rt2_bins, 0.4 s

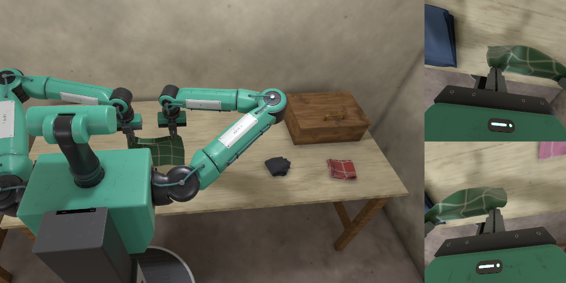R 413 -221 275, 0 0 -100, 1 -100 0, 2. L 406 -47 275, 0 -1 -100, 2 -100 1, 2. Base. Camera -442 -264 1169, 67 -10 -74, -11 -99 3

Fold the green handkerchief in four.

0 128 128 128 128 128 128 255 128 129 128 128 128 128 243 128 128 128
